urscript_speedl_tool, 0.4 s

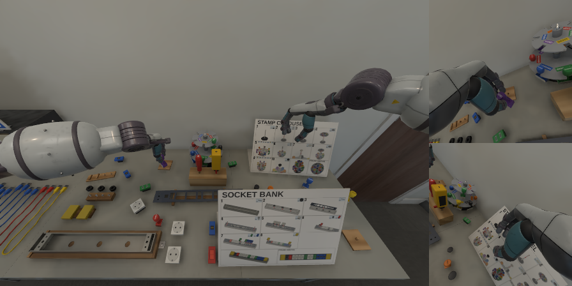R 324 369 466, 0 100 -1, -43 0 90, 36, tips 21 30 153, 34 86 155, 9 86 155. L -262 512 471, 0 100 1, 22 1 -98, 16, tips 21 -38 153, 34 -76 154, 9 -72 154. Base. Head 0 42. Camera 1457, 0 67 74, 100 0 0

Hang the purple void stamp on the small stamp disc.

speedl(in_tool([0.000, 0.000, 0.000, 0.00, 0.00, 0.00]), a=5) # right
rq_move(178) # right
set_thumb([0.000, 0.000, 0.000]) # right
set_index([0.000, 0.000, 0.000]) # right
set_middle([0.000, 0.000, 0.000]) # right
speedl(in_tool([0.209, -0.087, -0.057, -0.01, 0.01, 0.63]), a=5) # left
rq_move(253) # left
set_thumb([0.000, 0.000, 0.000]) # left
set_index([0.000, 0.000, 0.000]) # left
set_middle([0.000, 0.003, -0.003]) # left
set_base([0.000, 0.000, 0.000])
set_head([0.00, 0.00])
